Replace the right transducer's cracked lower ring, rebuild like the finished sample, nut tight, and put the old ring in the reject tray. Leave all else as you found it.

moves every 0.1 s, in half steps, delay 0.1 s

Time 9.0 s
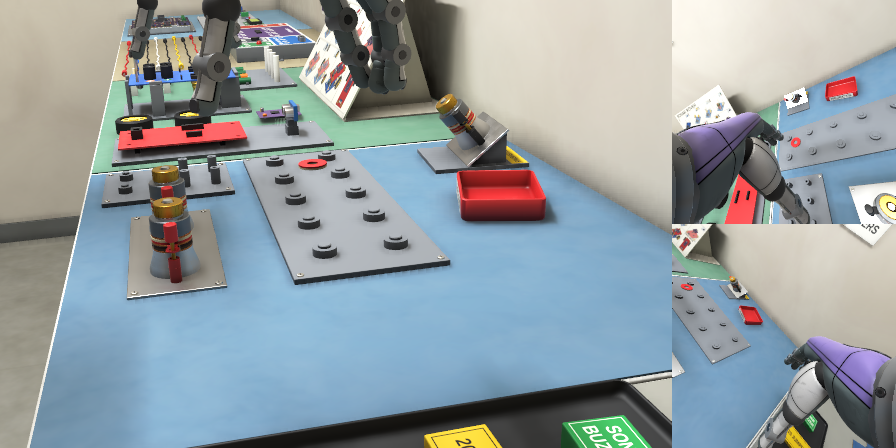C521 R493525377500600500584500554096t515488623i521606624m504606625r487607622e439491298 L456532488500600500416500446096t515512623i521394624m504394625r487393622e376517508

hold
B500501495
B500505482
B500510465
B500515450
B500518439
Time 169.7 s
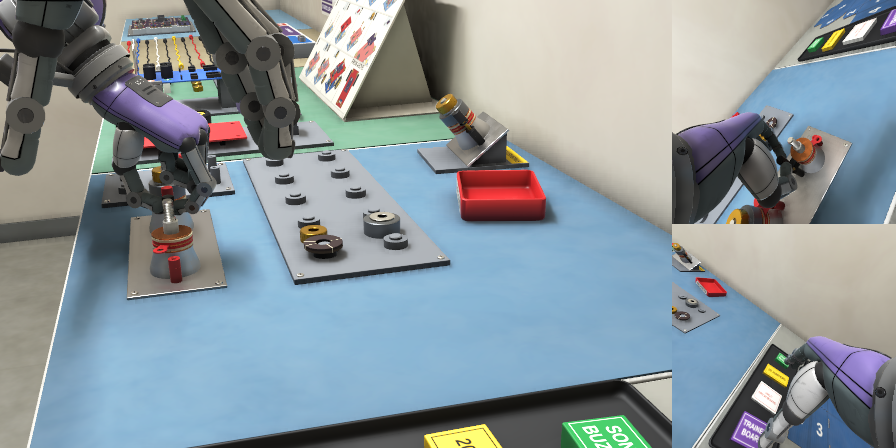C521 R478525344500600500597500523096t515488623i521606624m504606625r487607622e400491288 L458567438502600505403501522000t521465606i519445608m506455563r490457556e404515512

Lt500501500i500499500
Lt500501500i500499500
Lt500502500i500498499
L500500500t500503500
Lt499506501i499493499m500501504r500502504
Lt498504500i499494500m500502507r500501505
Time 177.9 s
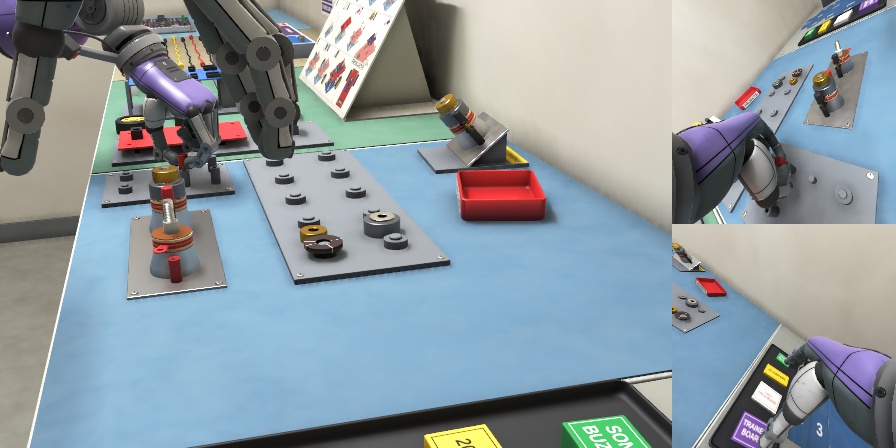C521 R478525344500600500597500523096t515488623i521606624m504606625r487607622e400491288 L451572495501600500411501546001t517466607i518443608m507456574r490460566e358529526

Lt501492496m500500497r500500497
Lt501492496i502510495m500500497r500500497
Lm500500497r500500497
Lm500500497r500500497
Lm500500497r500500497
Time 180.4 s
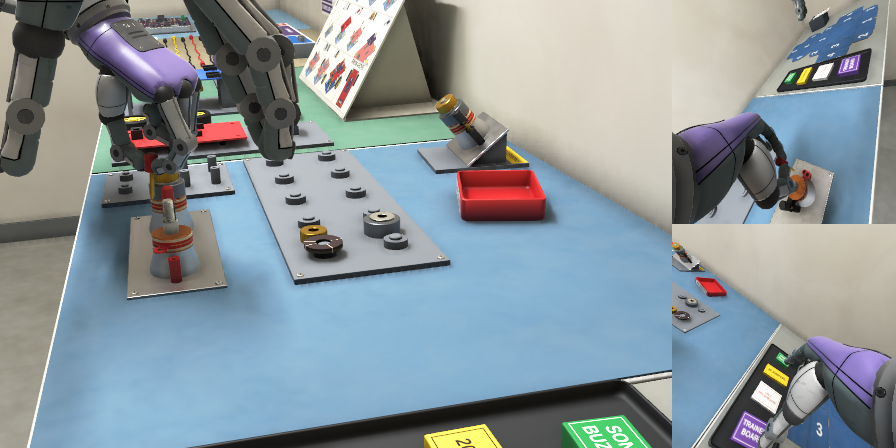C521 R478525344500600500597500523096t515488623i521606624m504606625r487607622e400490288 L458554424500600500411499545001t518466606i519444608m507455562r490457555e409508506

L501526498
hold
hold
L499500502
hold
hold
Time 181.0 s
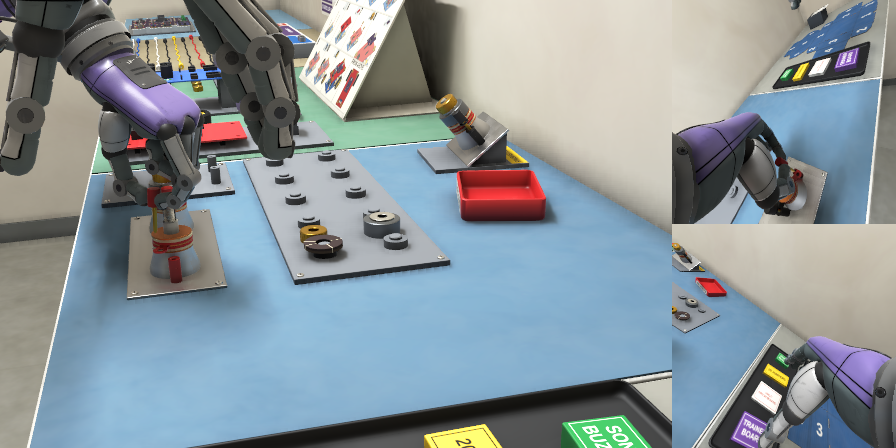C521 R478525344500600500597500523096t515488623i521606624m504606625r487607622e400490288 L458560423500600500411500546001t518466606i518444608m507455562r490457555e410511506

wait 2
L503508499504500495500
L503516499507500490500
L501520498507500490500
L501518498503500493500
L501516498502500496500
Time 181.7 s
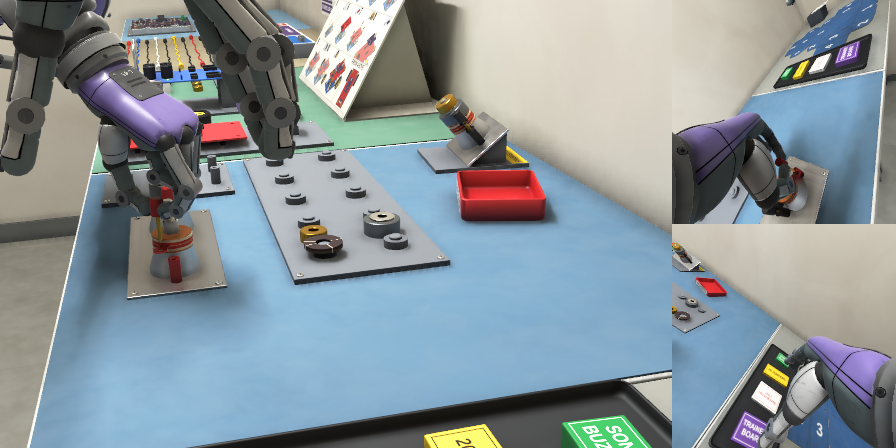C521 R478525344500600500597500523096t515488623i521606624m504606625r487607622e400491288 L459563423505600504411503546001t518466606i518444608m507455562r490457555e411512505

L500514500
L503510499
L507504499
L509500499
L509500499
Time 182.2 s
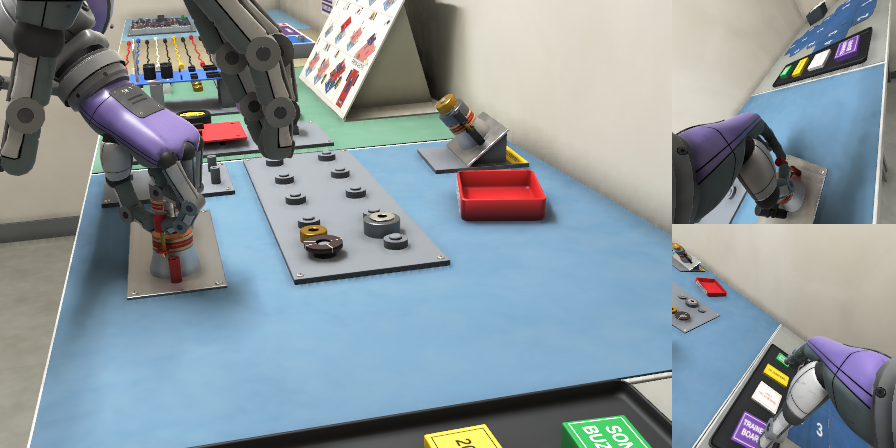C521 R478525344500600500597500523096t515488623i521606624m504606625r487607622e400490288 L460566423507600504411504546001t518466606i518444608m507455562r490457555e413514505

L508500501
L508500501
hold
hold
hold
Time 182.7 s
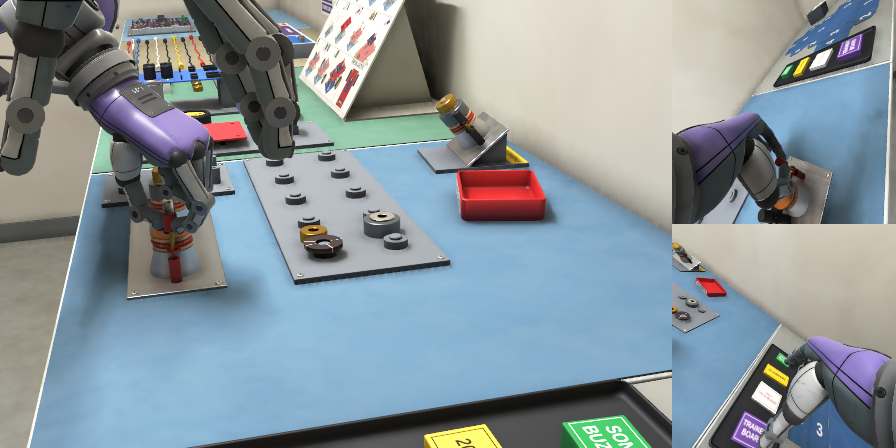C521 R478525344500600500597500523096t515488623i521606624m504606625r487607622e400490288 L462566423507600504411504546001t518466606i518444608m507455562r490457555e413514504

Lt501490495i502511492m500500501
Lt501489495i503512492
Lt501487494i500513491
hold
L500510500t503487494i502514491e500498500
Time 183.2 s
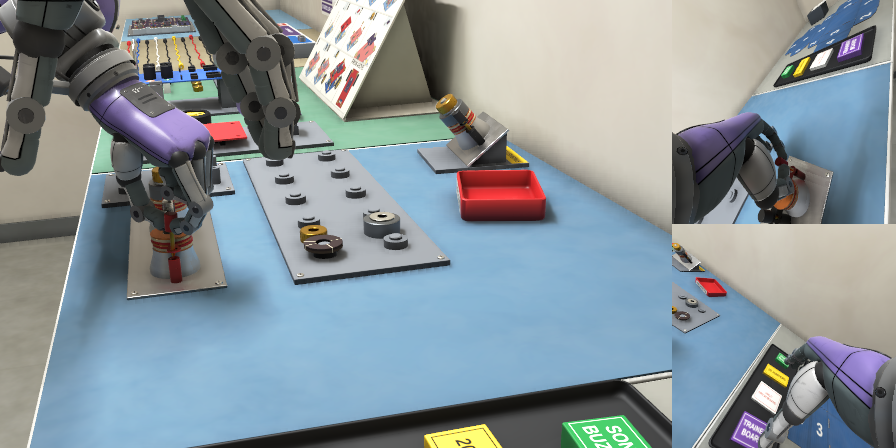C521 R478525344500600500597500523096t515488623i521606624m504606625r487607622e400490288 L462566423507600504411504546001t517466606i520444608m507455563r490457555e413514504

L500520500t502491496i500510494m500500499
L500520500
Lt502489496i502512493
L500504500t502489496i502512493
L499498502t503488495i503513492
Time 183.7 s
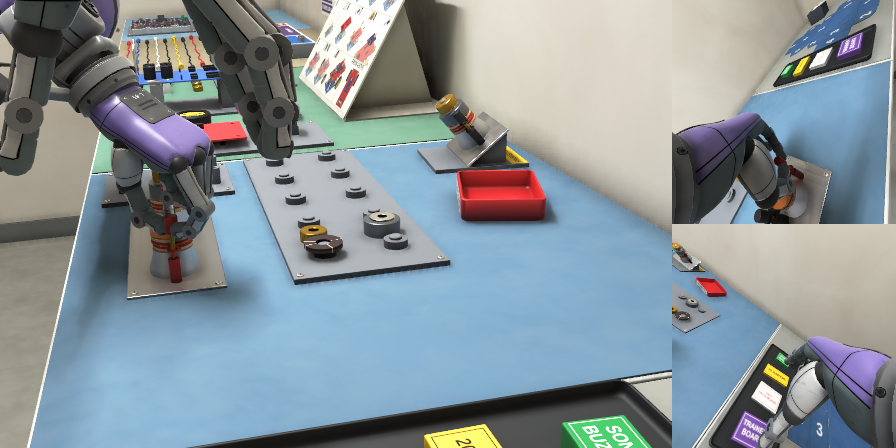C521 R478525344500600500597500523096t515488623i521606624m504606625r487607622e400490288 L462567423507600504411505546000t517465605i519445607m507455562r490457555e413514504

L502498501t502486494i503514491
L502498501i503515490
hold
hold
hold
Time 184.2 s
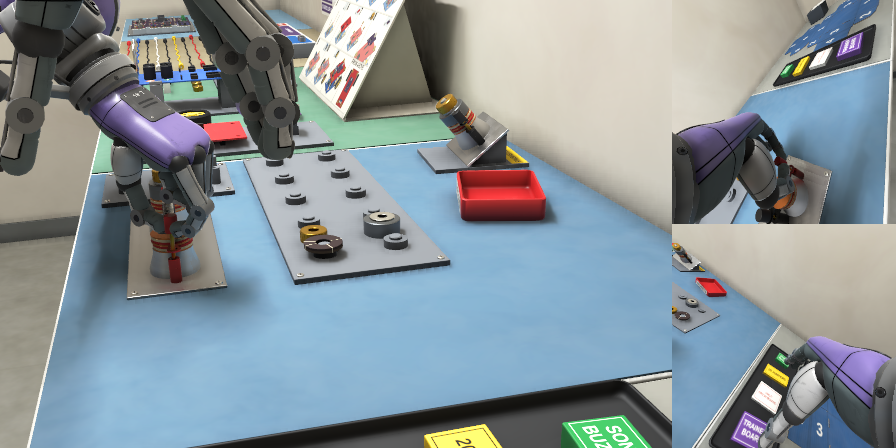C521 R478525344500600500597500523096t515488623i521606624m504606625r487607622e400490288 L462567423507600504411504546000t518465605i519445608m507455562r490457555e413514504

Lt501493497i501508495
Lt500500499i500501500
Lt500501500i500499500
Lt500502500i500499500
Lt500502500i500498500
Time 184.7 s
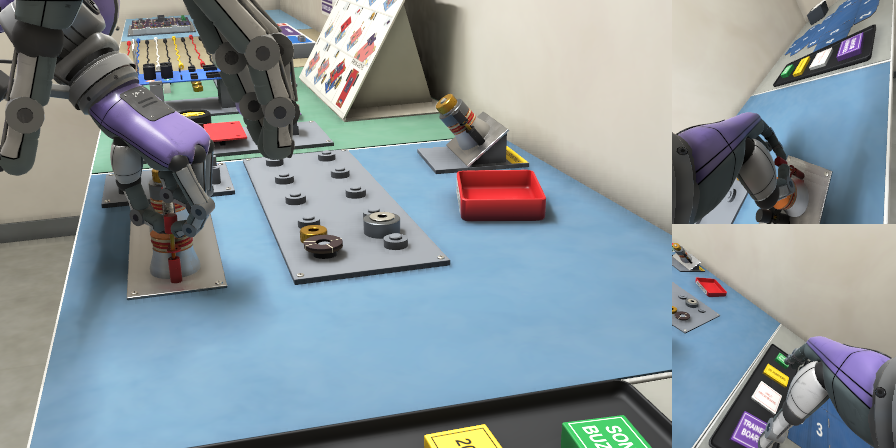C521 R478525344500600500597500523096t515488623i521606624m504606625r487607622e400490288 L462567423507600504411504546002t518466606i519444608m507455562r490457555e413514504

Lt500503500i500498499
Lt500505500i499492499m500501504r500502504
Lt500505501i499494500m500502507r500501505
Lt500502500m500502508r500501506
Lt500498500m500500506r500501506
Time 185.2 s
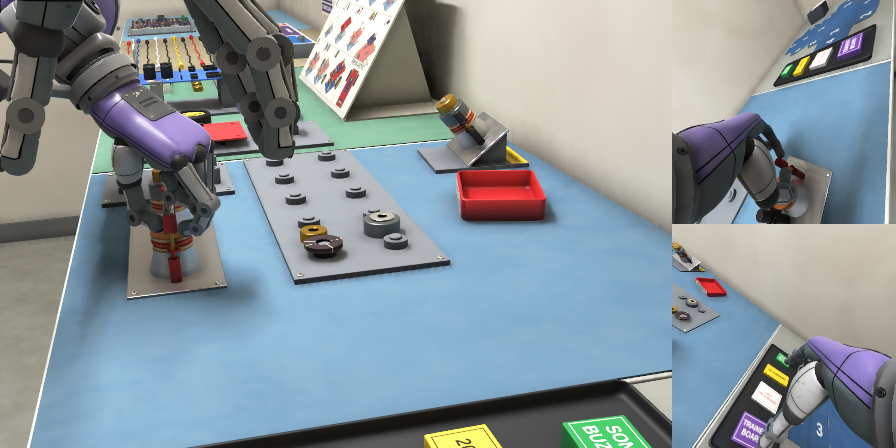C521 R478525344500600500597500523096t515488623i521606624m504606625r487607622e400490288 L462567423507600504411504546010t517472606i518437608m507456566r490458559e413514504

Lt500497500m500499505r500501505
Lr500501503
hold
Lr500500501
L500490500
L500474500
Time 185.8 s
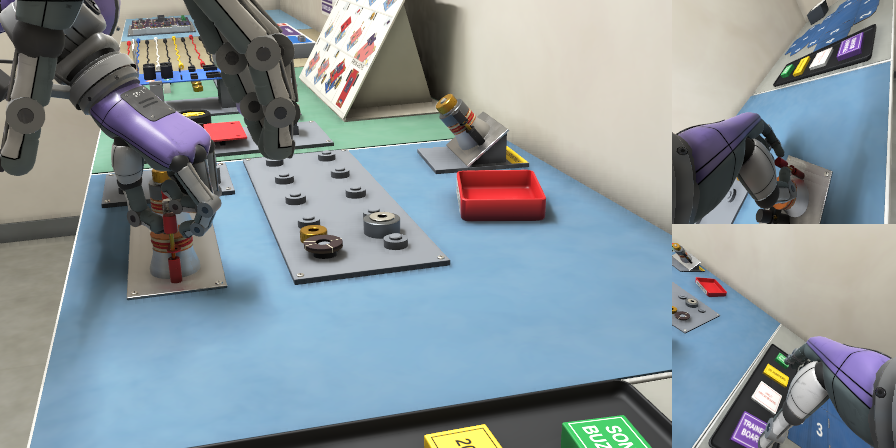C521 R478525344500600500597500523096t515488623i521606624m504606625r487607622e400490288 L462567423507600504411504546008t517470606i518436608m507456574r490460566e413514504

L500470500499496502500
L500480500497486503500
L499490502496476505500
L497496501495472507500
L498498499495476507500e507488488
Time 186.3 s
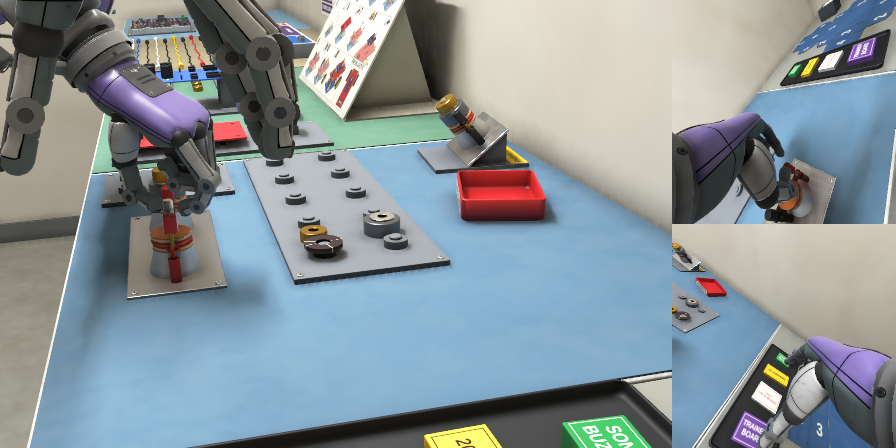C521 R478525344500600500597500523096t515488623i521606624m504606625r487607622e400490288 L462562423504600503407503537008t517470606i518436608m507456574r490459566e413511503

L500498500496480505500
L499498502498484504500
hold
hold
hold
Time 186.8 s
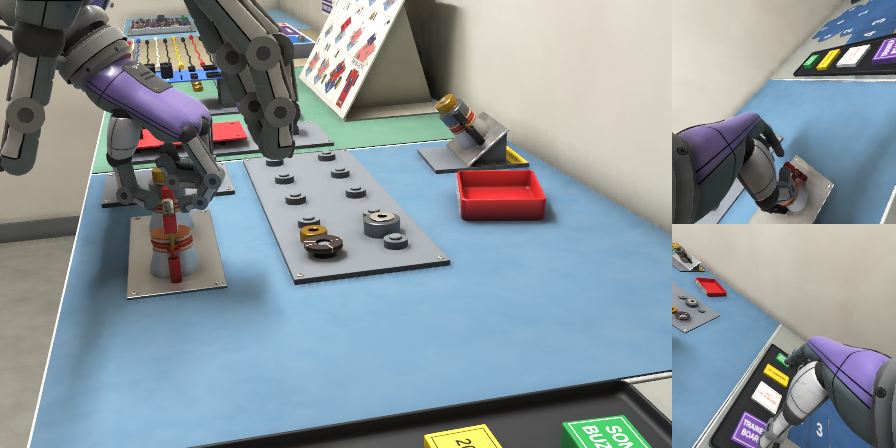C521 R478525344500600500597500523096t515488623i521606624m504606625r487607622e400491288 L461561423500600500402500521008t517470606i518436608m507456574r490459566e415509501

Lt500495500i500505500
hold
Li500505500
Li501505500
Lt500499500i501505500
Lt500499500i501505500
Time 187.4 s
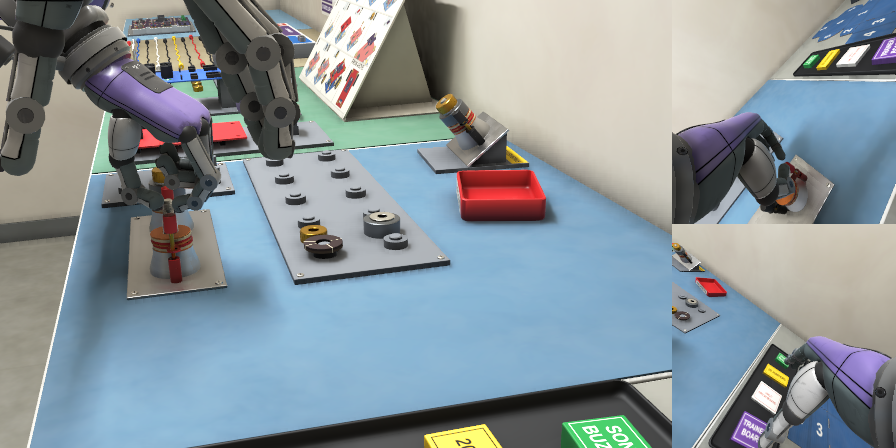C521 R478525344500600500597500523096t515488623i521606624m504606625r487607622e400491288 L461561423500600501402500521000t517465606i518442608m507456574r490459566e415509501

Lt500498500i500505499
Lt500497500
Lt500497500
Lt500496500i500501500
L500504500t500495500
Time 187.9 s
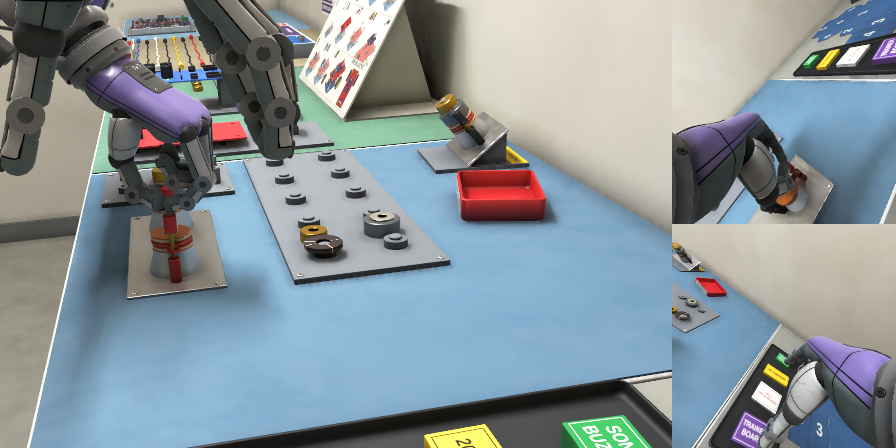C521 R478525344500600500597500523096t515488623i521606624m504606625r487607622e400491288 L461561423500600501402500521000t517462607i519448608m507456574r490459566e415509501

L500512500t500500499
L500518500t501498498i501503498m500500499r500500499
L500520500m500500497r500500497
L498524499t501493497i501507497
L497530501499500502500t502489495i502510495m500500497r500500497
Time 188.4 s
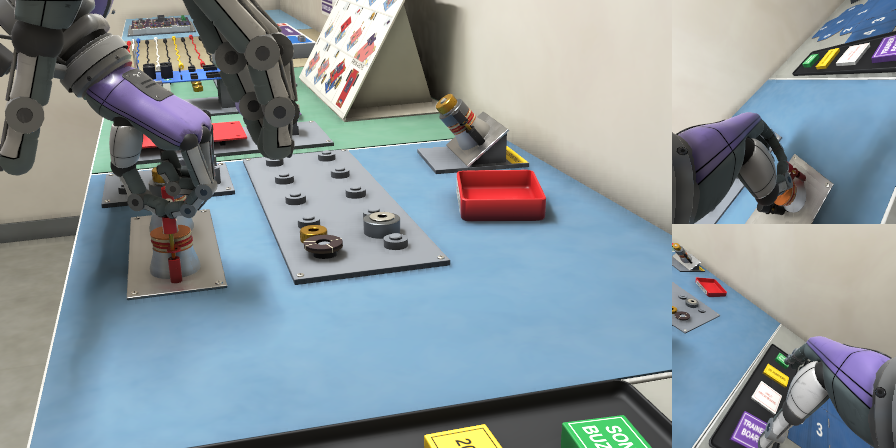C521 R478524344500600500597500523096t515488623i521606624m504606625r487607622e400491288 L461563423501600500402501521000t517460605i520449606m507456573r490459565e415510501

L499532502t502488494i502511494m500500497r500500497
Lm500500497r500500497
Lm500500497r500500497
Lm500500497r500499497
Lm500500497
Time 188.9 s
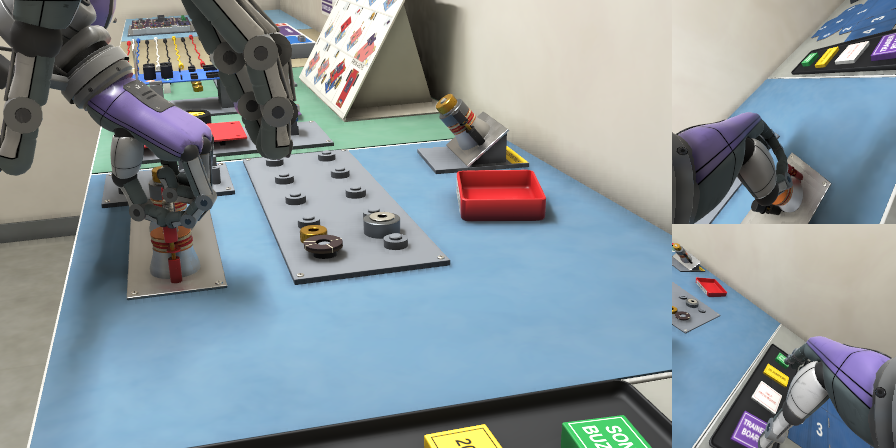C521 R478525344500600500597500523096t515488623i521606624m504606625r487607622e400491288 L461565423501600500402501521000t517460605i520449606m507456568r490459560e415512501

L499502502m500500497r500499498
L499476502r500499498
L499450502m500499498e490470498
L500438500r499499499e488464497
L500450500e491470496
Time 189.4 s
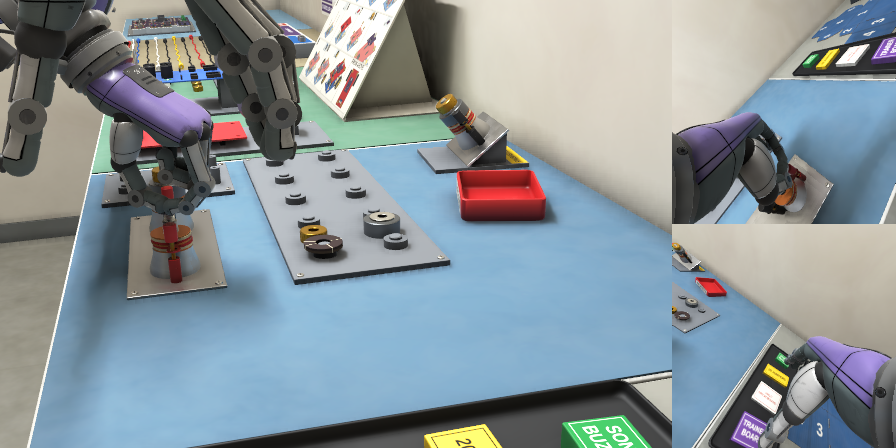C521 R478525344500600500597500523096t515488623i521606624m504606625r487607622e400491288 L461561423500600500402500521000t517460606i520450607m507456564r490458556e414509501

L500478500t502488493
hold
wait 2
Lt502489495i501509496
Lt502499506i499497509m499504510
Lt498520518i498471520m498494540r501501503
